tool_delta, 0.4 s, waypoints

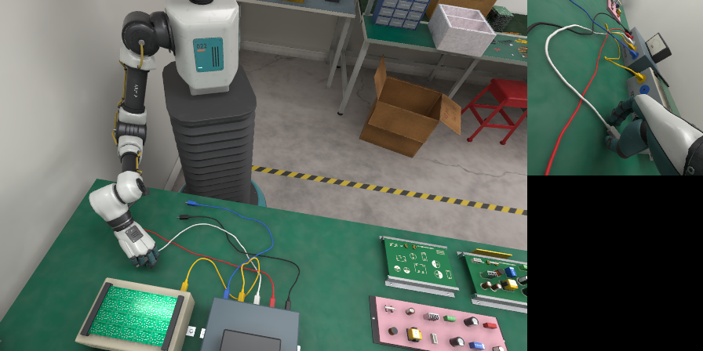R -298 853 326, -8 98 -21, 82 -5 -57, 26, tips 15 27 124, 24 67 125, 6 67 125, -10 40 66, -21 39 58. Base. Camera 870, 6 78 62, 100 -8 0

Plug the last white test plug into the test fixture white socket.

R506499500500500500499t500499500i500500500m500500500r500500500l500500501 B500500500
